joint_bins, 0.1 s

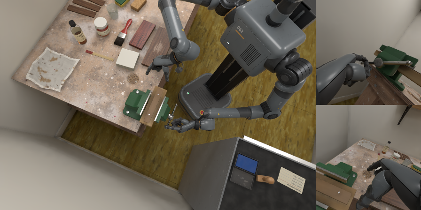R joints 76 65 -61 117 -124 101 -53, 532 -138 1051, 27 18 -94, 53 -85 -1, 63, tips 17 -8 123, 28 100 125, 6 44 75, -13 40 67. L joints -4 27 -32 103 40 6 54, 562 72 871, 39 -91 -16, -90 -35 -24, 0, tips 35 -77 95, 30 -115 119, 6 -41 65, -13 -37 59. Torso joints 659. Camera 774 171 1853, -19 -21 -96, -83 55 4

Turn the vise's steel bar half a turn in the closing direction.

128 128 128 128 128 128 128 169 128 128 128 128 128 128 128 128 128 128 128 128 125 127 125 127 127 131 126 0 128 128 128 128 129 129 128 128 128 128 128 128 128
